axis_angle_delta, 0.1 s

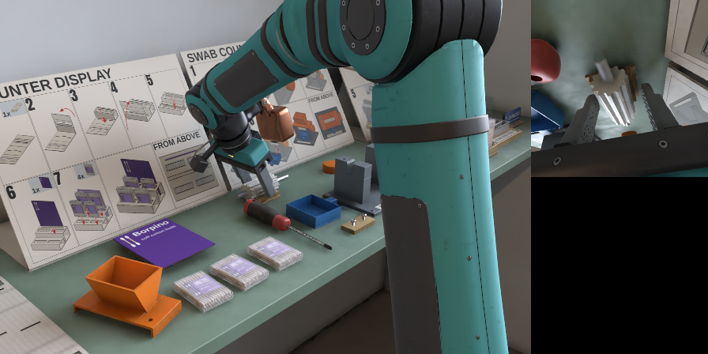R 733 -252 26, 6 -47 -88, 99 12 0, 53. Camera -125 416 500, 72 -58 -39, -62 -78 0

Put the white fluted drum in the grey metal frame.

position: 0.0 0.0 -0.1; rotation: 0.44 -0.78 -0.45 0.3; gripper: 3.6
